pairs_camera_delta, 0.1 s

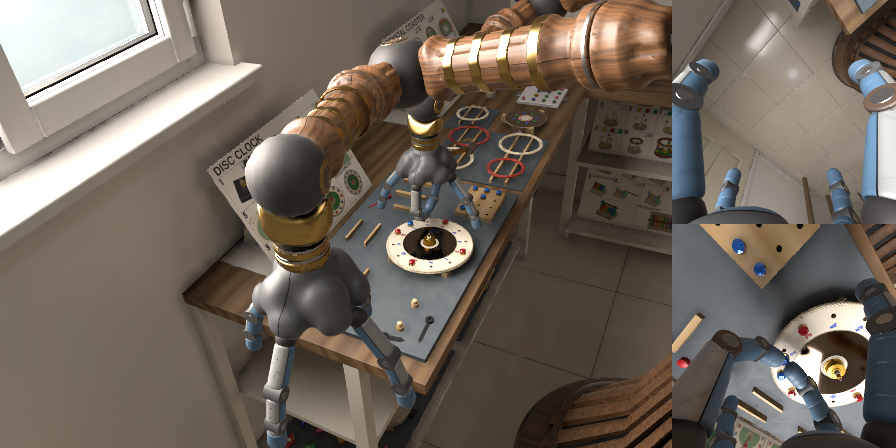R 212 -25 1361, 12 80 59, -48 56 -67, 7, tips 0 -13 163, 116 0 177, 1 13 163, -116 0 177. L -14 179 738, 11 80 59, 48 -56 67, 195, tips 0 110 179, 110 0 179, 0 -110 179, -110 0 179. Camera 867, -11 -80 -59

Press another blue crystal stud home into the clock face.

R: position x=+0 y=+1 z=+0 rotation rx=+0.0 ry=+0.1 rz=+0.3 grip=-7 thumb thumb_x=+0 thumb_y=+5 thumb_z=-4 index index_x=+0 index_y=+0 index_z=+0 middle middle_x=-1 middle_y=-8 middle_z=-6 ring ring_x=+1 ring_y=+0 ring_z=+0 | L: position x=+0 y=+0 z=+0
